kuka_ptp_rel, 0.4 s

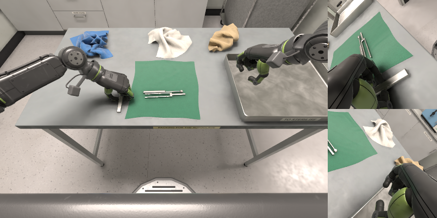R joints 63 72 -58 120 72 -65 23, 456 -267 942, 1 0 -100, 91 42 1, 16, tips 17 25 106, 17 69 108, 6 43 74, -10 41 66, -21 40 59. L joints 62 50 -73 95 102 -62 -55, 449 159 815, 0 -1 -100, -1 100 -1, 8, tips 17 -27 106, 19 -56 107, 6 -44 74, -10 -40 66, -22 -39 60. Torso joints 372. Base. Head 0 58. Camera 91 -1 1326, 53 0 -85, 0 -100 0

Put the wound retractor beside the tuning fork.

R: GRIP(16.5)
L: GRIP(0.0)
L: SET_thumb({thumb_x -0.1, thumb_y -5.8, thumb_z -2.7})
L: SET_index({index_x 0.8, index_y 0.6, index_z -2.4})
L: SET_middle({middle_x 0.0, middle_y 0.1, middle_z -3.0})
L: SET_ring({ring_x 0.0, ring_y 0.1, ring_z -2.7})
L: SET_little({little_x 0.7, little_y 0.0, little_z -3.0})
